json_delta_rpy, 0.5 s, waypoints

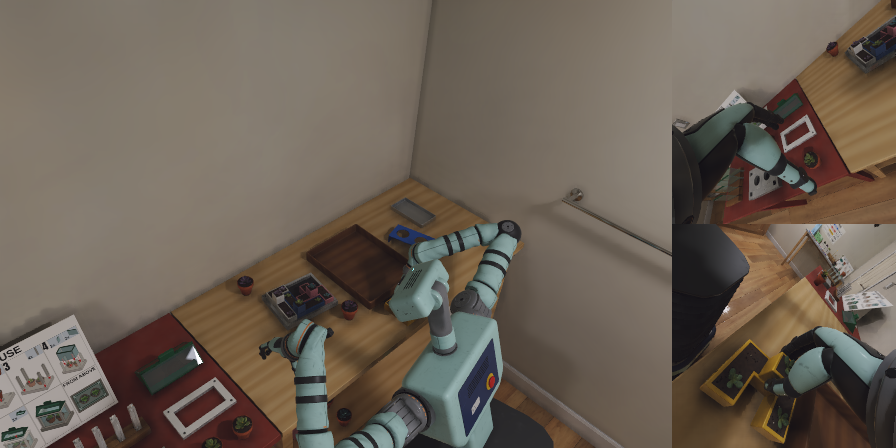R 367 -239 50, 0 -1 -100, 22 98 -1, 30, tips 13 18 105, 18 60 106, 4 61 105. L 412 340 314, 0 0 -100, -100 0 0, 81, tips 13 10 103, 18 -89 104, 3 -90 105. Base. Camera -187 1010 1500, 43 -64 -63, -82 -57 3

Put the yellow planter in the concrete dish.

{"right": {"position": {"x": 0.3, "y": -1.2, "z": 18.8}, "rotation": {"roll": 0.7, "pitch": 0.0, "yaw": 0.1}, "grip": 0.15, "thumb": {"thumb_x": 1.0, "thumb_y": 19.3, "thumb_z": -5.1}, "index": {"index_x": -1.0, "index_y": -12.1, "index_z": -3.3}, "middle": {"middle_x": -0.1, "middle_y": -9.2, "middle_z": -2.3}}, "left": {"position": {"x": 0.3, "y": 0.4, "z": -0.1}, "rotation": {"roll": 0.1, "pitch": 0.0, "yaw": 0.0}}, "base": {"forward": 0.1, "left": 0.4, "turn_left": 0.0}}
